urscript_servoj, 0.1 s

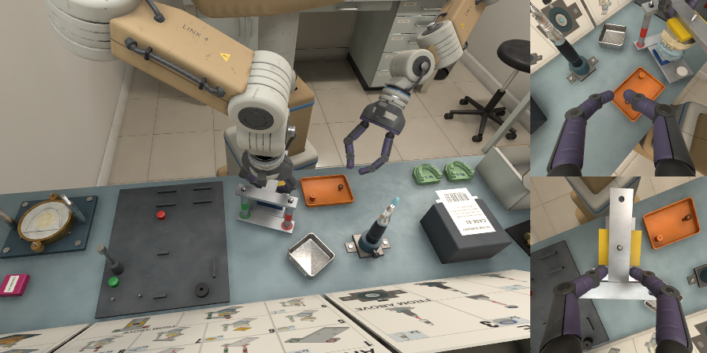R joints 72 26 -103 82 -65 5 97, 332 -178 109, -23 20 -95, 66 75 0, 30, tips 0 -24 146, 0 23 146. L joints 37 30 -78 98 -25 -30 142, 360 31 103, 32 -59 -74, -88 -48 0, 12, tips 0 15 146, 0 -14 147. Torso joints 710. Base. Camera 677 -377 630, -55 30 -78, 44 90 4
servoj([1.2636, 0.4470, -1.7972, 1.4264, -1.1330, 0.0818, 1.6880]) # right
rq_move(194) # right
set_thumb([0.000, -0.024, 0.146]) # right
set_index([0.000, 0.023, 0.146]) # right
servoj([0.6460, 0.5257, -1.3660, 1.7066, -0.4337, -0.5187, 2.4787]) # left
rq_move(230) # left
set_thumb([0.000, 0.015, 0.146]) # left
set_index([0.000, -0.014, 0.147]) # left
set_torso([0.710])
set_base([0.000, 0.000, 0.0000])

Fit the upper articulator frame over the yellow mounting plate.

rq_move(183) # right
set_thumb([0.000, -0.027, 0.146]) # right
set_index([0.000, 0.026, 0.146]) # right
set_index([0.000, -0.015, 0.147]) # left
